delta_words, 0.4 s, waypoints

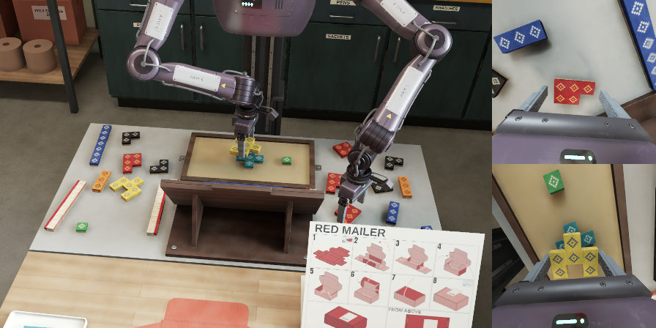R 27 1144 1434, 0 100 0, -30 0 -95, 89. L 338 1172 1175, -1 100 0, -65 0 -76, 101. Base. Camera 1204, 2 65 76, 100 -2 0

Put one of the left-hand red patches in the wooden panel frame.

R right 70 down 8 near 14 ccw 12 close 5 L right 0 tipaway 0 B500500500
